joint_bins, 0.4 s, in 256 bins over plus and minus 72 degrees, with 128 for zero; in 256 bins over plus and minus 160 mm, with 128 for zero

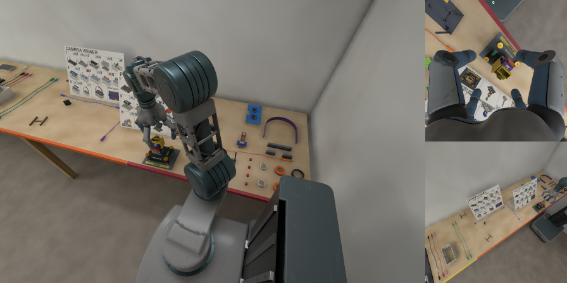R joints 97 -65 7 113 2 59 -35, 320 -350 178, 0 -2 -100, 100 2 0, 112, tips 0 -65 157, 66 0 157, 0 66 158, -65 0 158. Torso joints 582. Base. Head -74 50. Camera -40 89 750, 17 -62 -77, -96 -27 0

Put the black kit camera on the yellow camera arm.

128 129 128 127 127 129 128 178 128 128 128 128 128 128 128 128 128 128 128 128 128 128 128 128 128 128
